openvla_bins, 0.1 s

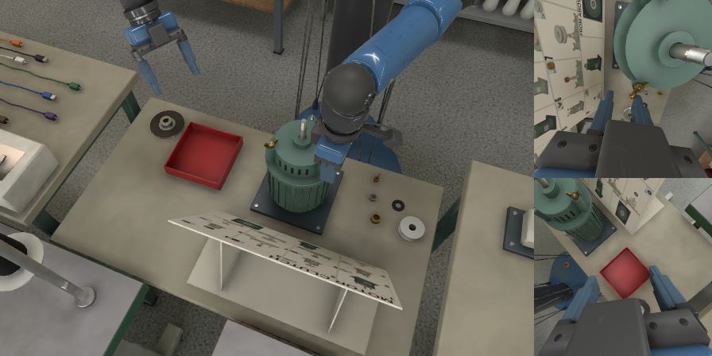R -192 -208 835, 32 78 54, -80 53 -28, 80. L 126 -19 780, 3 50 86, 45 -78 44, 30. Base. Camera 914, -3 -50 -86

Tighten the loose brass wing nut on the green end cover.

128 128 128 128 128 128 218 126 129 128 128 124 122 81 128 128 128
